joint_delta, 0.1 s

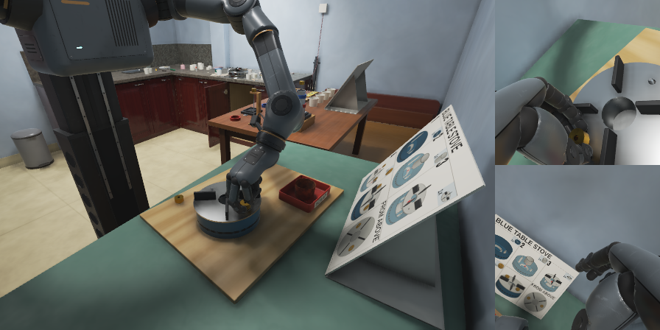R joints 110 35 -66 66 -103 90 -126, 597 69 558, 0 0 -100, 100 0 0, 96, tips 17 -13 122, 29 106 124, 6 107 125, -18 107 121. L joints 83 27 -126 59 -4 43 71, 561 -14 83, 1 1 -100, 23 97 1, 15, tips 17 -31 123, 25 -62 124, 6 -63 124, -14 -43 56. Torso joints 779. Camera 823 -386 424, -50 73 -47, 83 56 -1

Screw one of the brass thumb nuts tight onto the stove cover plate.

R500499500497500500499500 L493472495442497563465486t500498500i500501500m500501500r500501500
